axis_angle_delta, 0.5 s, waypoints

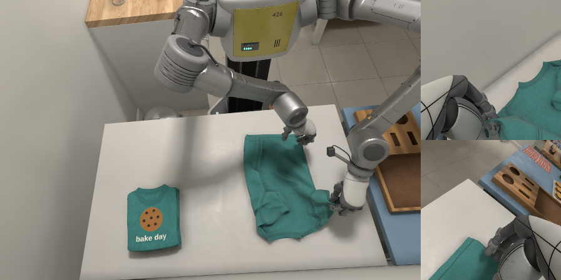R 470 69 93, 0 -25 -97, -1 97 -25, 39, tips 14 23 134, 25 78 135, 6 78 135, -11 79 131. L 718 145 95, -2 -10 -99, -98 17 1, 0, tips 19 -49 131, 23 -63 136, 6 -60 134, -11 -56 131. Base. Camera 868 -201 938, -45 -4 -89, 8 99 -8

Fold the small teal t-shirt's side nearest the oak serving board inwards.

right position: 0.0 0.0 0.0; gripper: 3.8; thumb: 0.0 0.0 0.0
left position: 0.2 -5.0 3.4; rotation: 0.98 -0.18 -0.01 4.2; thumb: 0.4 -3.2 -1.9; index: -0.3 2.8 -1.3; middle: 0.0 1.2 -0.6; ring: 0.0 -0.1 0.0
base: -0.1 0.0 0.0
